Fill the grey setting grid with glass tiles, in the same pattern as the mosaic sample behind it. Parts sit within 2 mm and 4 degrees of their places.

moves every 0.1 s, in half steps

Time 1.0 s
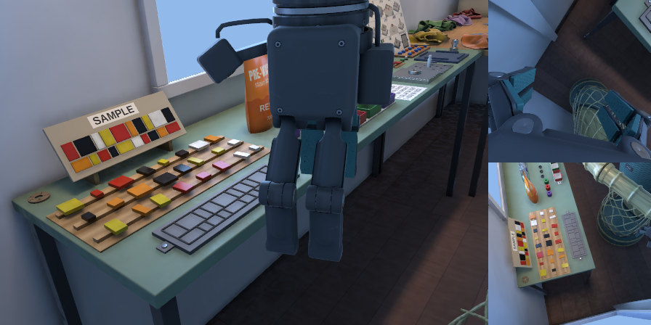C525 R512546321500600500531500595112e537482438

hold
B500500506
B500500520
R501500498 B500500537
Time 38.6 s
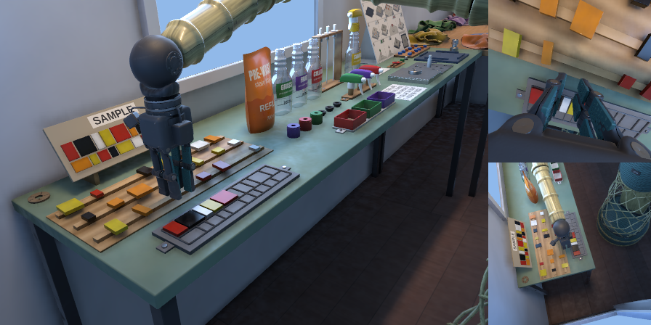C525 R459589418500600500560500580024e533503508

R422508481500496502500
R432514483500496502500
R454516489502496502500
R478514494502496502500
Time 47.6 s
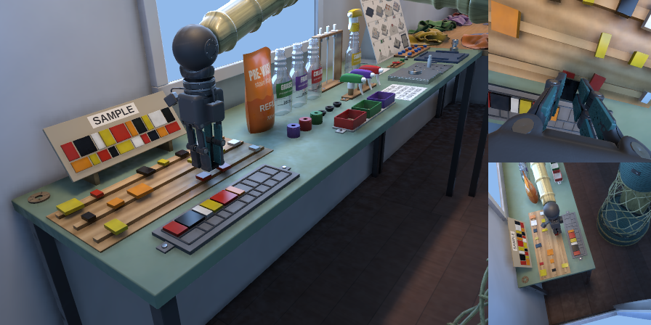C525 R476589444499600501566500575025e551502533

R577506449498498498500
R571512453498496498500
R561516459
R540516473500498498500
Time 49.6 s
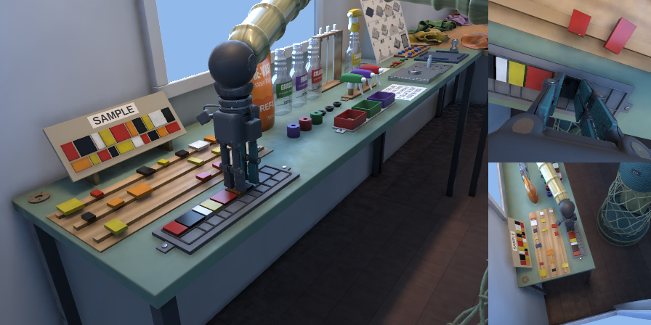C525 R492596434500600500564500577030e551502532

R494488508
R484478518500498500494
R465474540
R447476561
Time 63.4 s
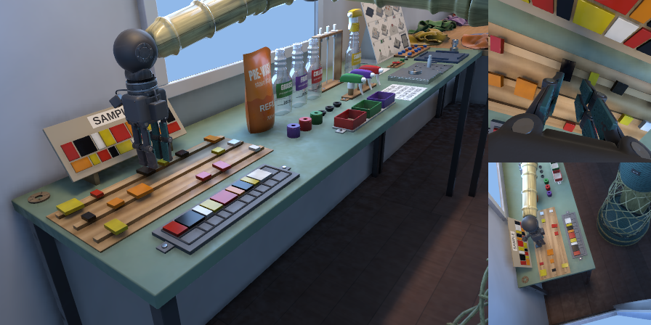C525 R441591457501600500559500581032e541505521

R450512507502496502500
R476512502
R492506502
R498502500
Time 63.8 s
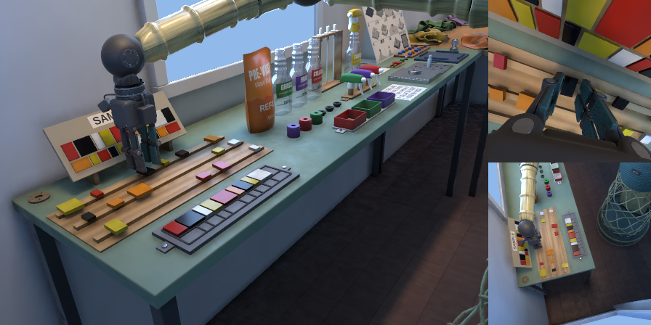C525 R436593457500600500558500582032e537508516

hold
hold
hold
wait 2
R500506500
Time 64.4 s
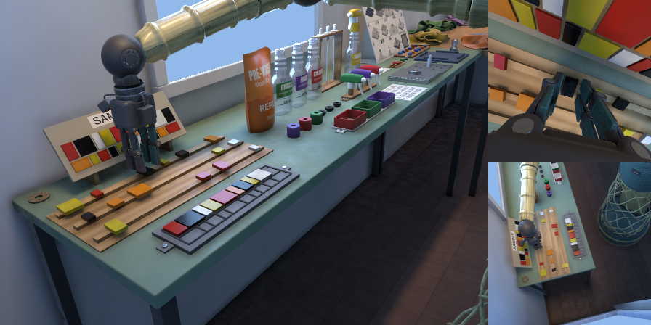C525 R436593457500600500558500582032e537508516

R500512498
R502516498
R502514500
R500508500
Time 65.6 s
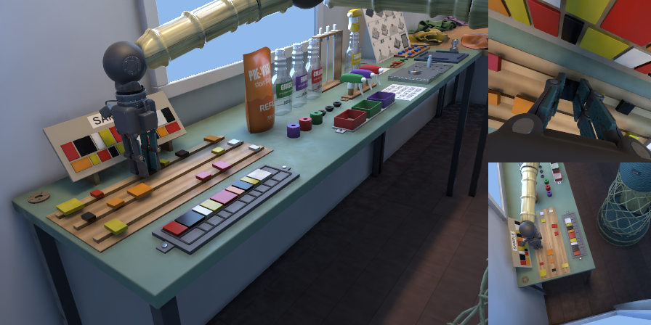C525 R436596457500600500558500582025e537509516

R526476498
R556472497500502500500
R584474495e545482557
R602480491500502500500
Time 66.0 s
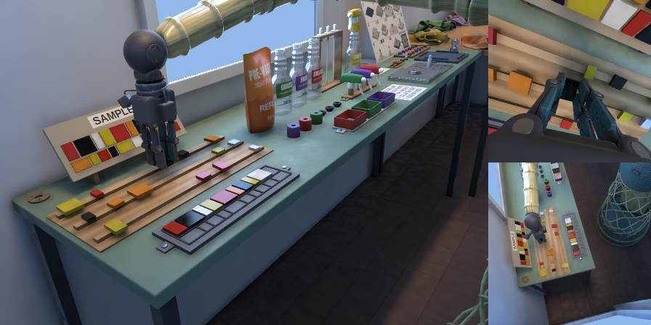C525 R450591456499600500559500581025e543505524

R608488489
R608492489498502498500
R610496492498504496500
R610500494
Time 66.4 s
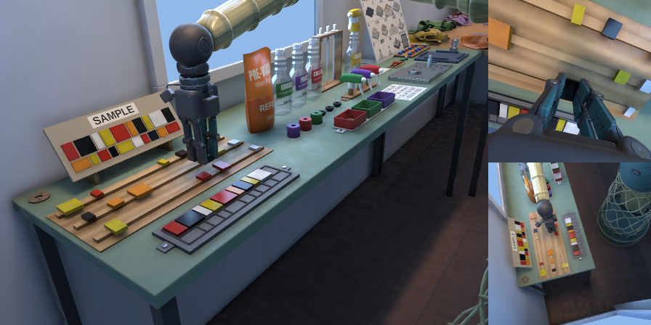C525 R473589454499600500561501579025e554502536

R610504492500502498500e547498543
R610506492500502498500e547504543
R608508491e543504537
R596512491500502498500e538508533
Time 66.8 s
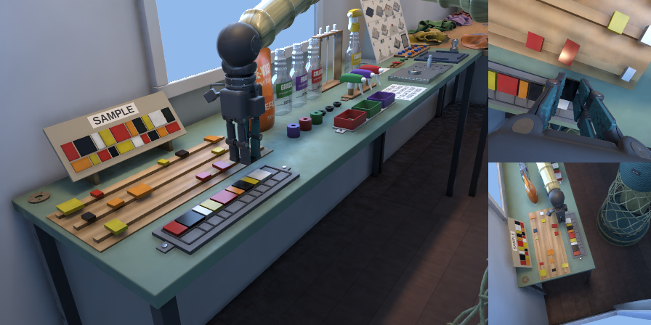C525 R497591453499600500562501579025e565502545

R580514493500504498500
R552514495
R528514496500502498500
R510508498
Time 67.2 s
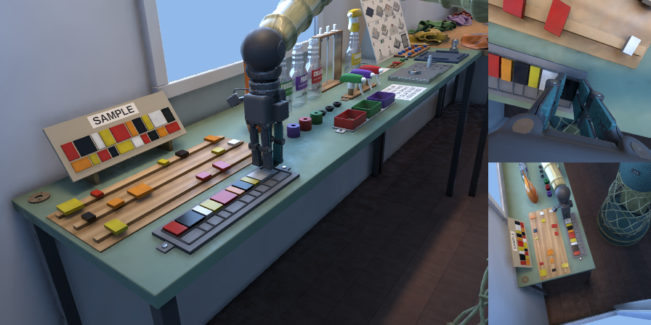C525 R506594452499600500563500577025e569503549

hold
hold
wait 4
R502504498
R502508498
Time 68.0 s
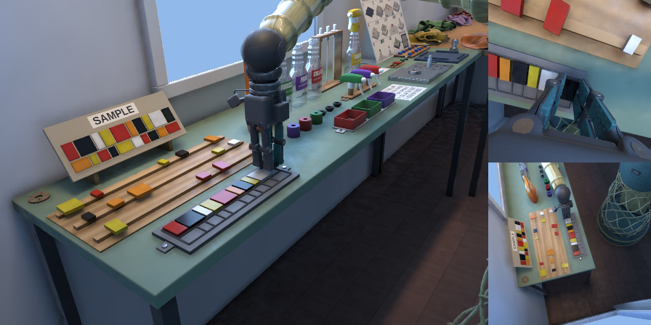C525 R506594452500600500563500577025e569503549

R500510500
R500508500500500500510
R500504500500500500505
hold
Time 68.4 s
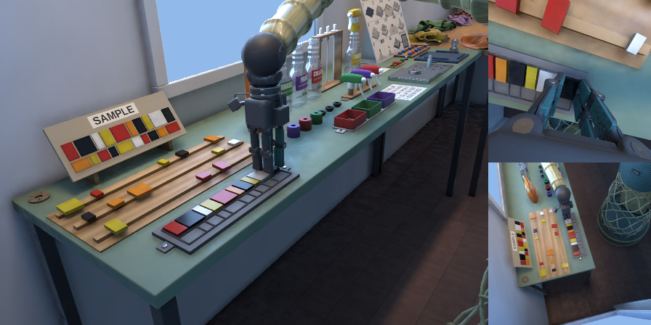C525 R506596452500600500563500577030e569504548

hold
R500498500
R494488510500504500500
R484480522500512500517
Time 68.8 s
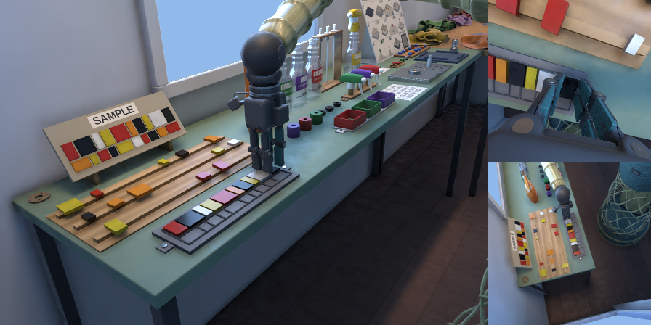C525 R506595453500600500564500577030e569504549

R465476546500538500500
R449478567500564500500
R439482581500576500500
R437488587500578500500e522504514
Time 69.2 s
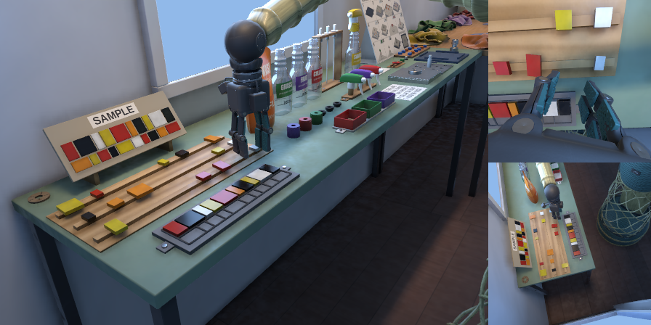C525 R496590466500600500589500545047e574502552

R435492589500578500500e518508512
R437496587502576500500e508506506
R437500587502576500500e502504502
R437504587502576502500e502504502
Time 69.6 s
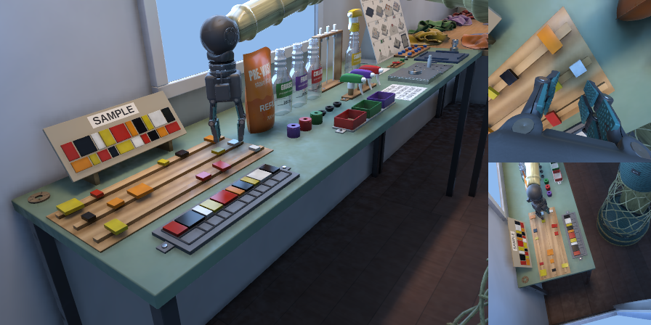C525 R482589486501600500599499488047e577504554

R443508577502578502500e496504498
R453512563502574502500e492506496
R469514540502550500500
R484512520502526500500
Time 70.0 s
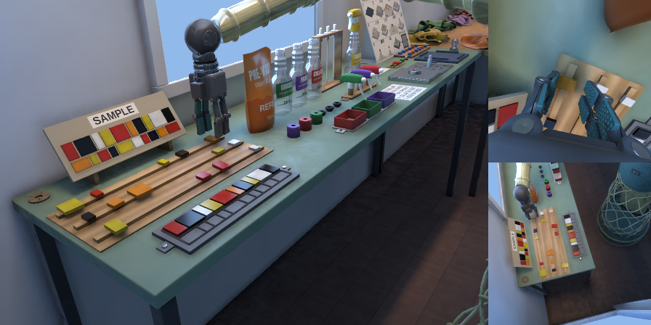C525 R472592500501600500581499441047e575505553

R494506504502510502500
hold
hold
hold
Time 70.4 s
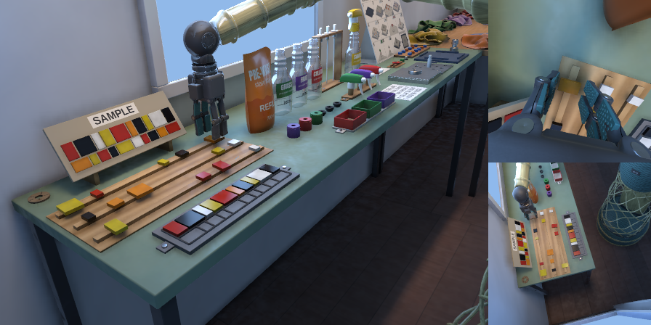C525 R471593501500600501578500437047e575505553

hold
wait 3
R500504500
R500510498
R500516498
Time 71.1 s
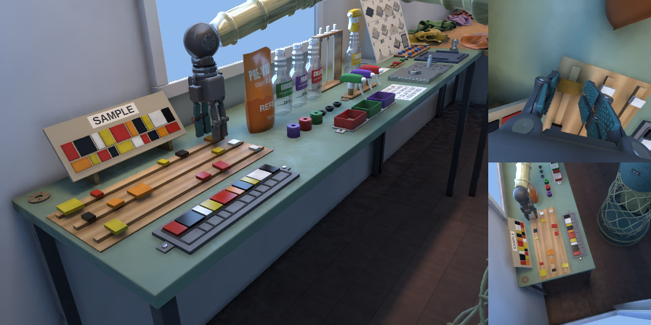C525 R471594501500600501578500438047e575506553

R502514498500500500489
R502508500
hold
hold
R500500496
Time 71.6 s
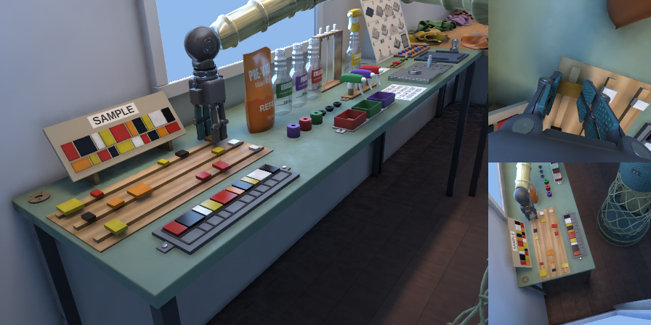C525 R471596501500600501578500438040e575506553

R500490486500496500500
R500480470500490500500
R499476440500478500500
R499478412500464500500
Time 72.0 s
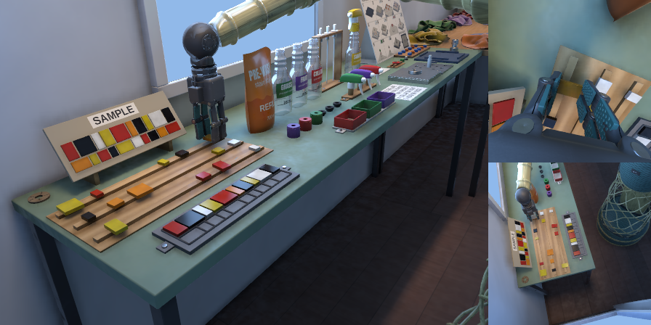C525 R471593494500600500583500445040e572505551

R499482398500458500500
R500486392500456500500
R500490392498458500500e453496461
R500492390498458500500e451496457
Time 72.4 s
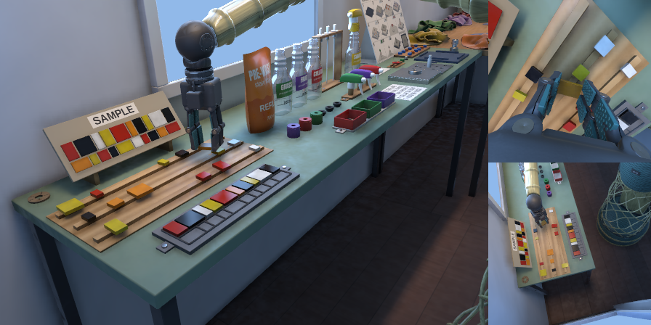C525 R471590471500600500597500474040e562502543

R501496392500456500500e449496453
R499496392500456500500e447498449
R499498392500458500500
R499500392498458500500
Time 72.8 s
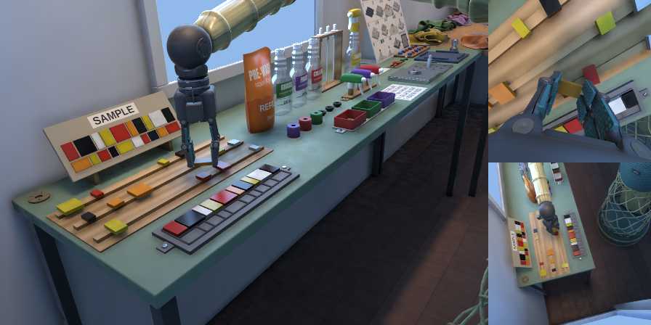C525 R471589448500600501600500507040e550501531

R501502392498458500500
R501502392500458500500
R499504392500458500500
R499504392498456500500
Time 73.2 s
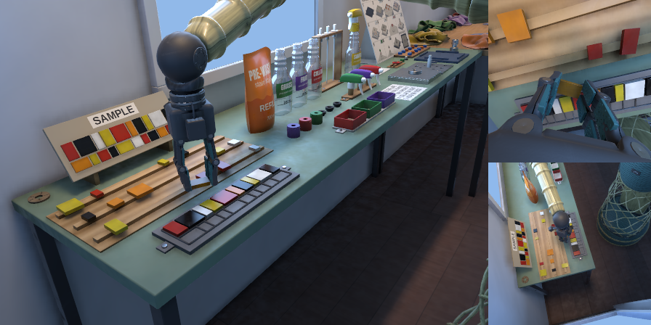C525 R471590424500600501592500538040e539500517

R499504392498456500500e455512431
R501506396500458500500e457514429
R501512406500458500500
R499512420498460502500
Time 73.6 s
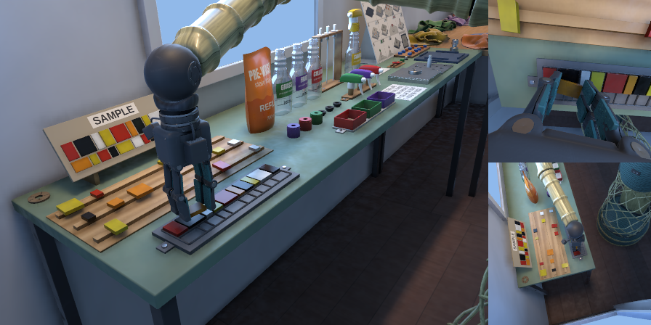C525 R470592402500600501575499566040e529503501

R501512448498470502500
R500510474500482500500
R500504488500490500500
hold
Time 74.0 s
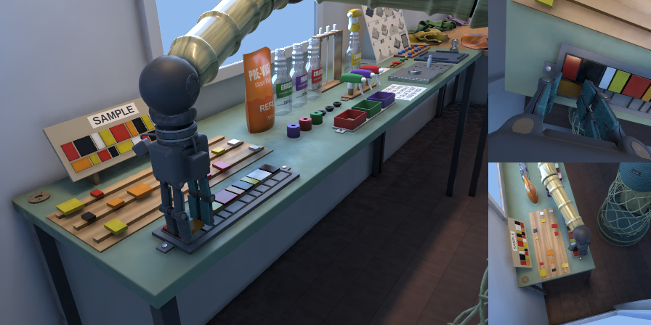C525 R470594394500600500563500577040e526504495

hold
hold
R500500502
hold
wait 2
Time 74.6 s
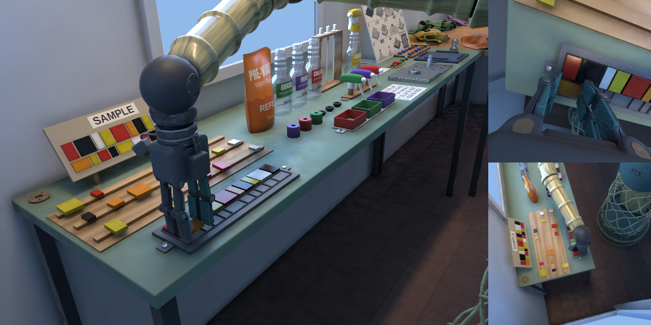C525 R470594394500600500563500578040e526504495

R502504498500502500500
R502508498
R502510500
R500508500500500500510
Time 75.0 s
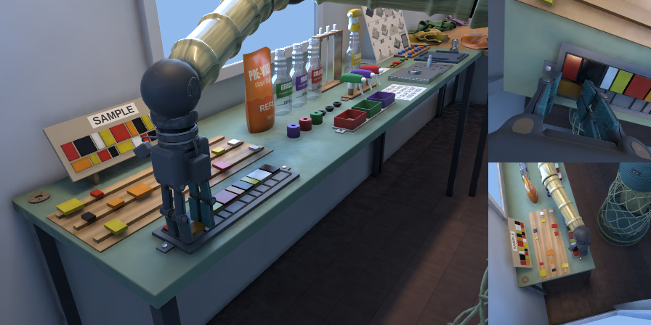C525 R471595394500600500564500577040e526505495

R500504500500500500505
hold
hold
R500498502
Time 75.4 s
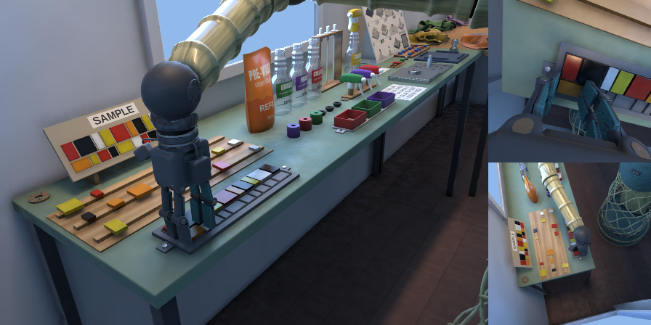C525 R471596394500600500564500577045e526505495

R496490512
R490482526500498500479
R481478554
R473480578500498500500
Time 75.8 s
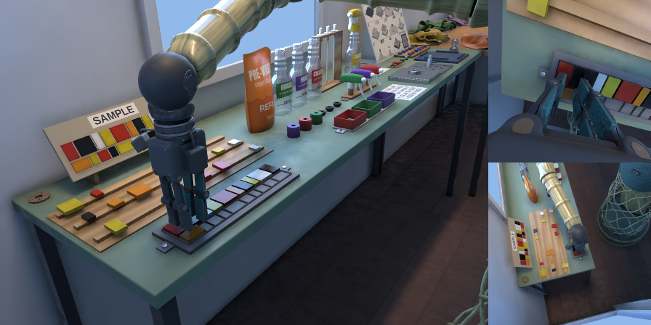C525 R468593400500600500563500578024e528504499

R467484592500498500500
R465488592500496500500
R465492592
R467494596e527510548
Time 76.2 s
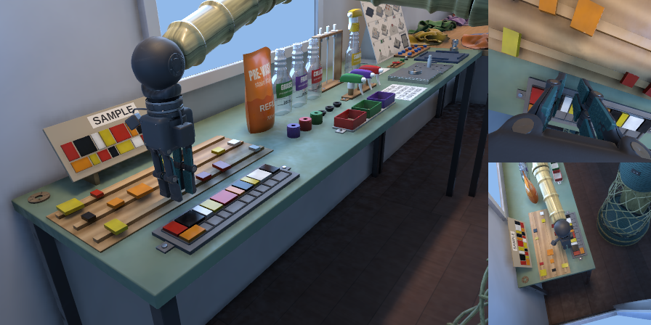C525 R461590420500600500561500579024e534503511

R467496598500498500500
R465498596
R467500592502498500500
R467500594502496500500
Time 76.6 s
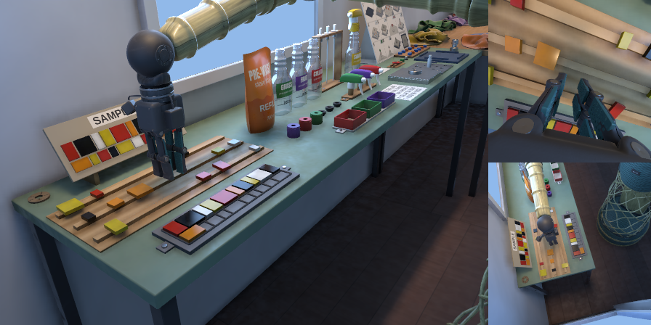C525 R454590441500600500560500580024e540505520

R467502594
R467504592
R469508584502498502500
R473510570
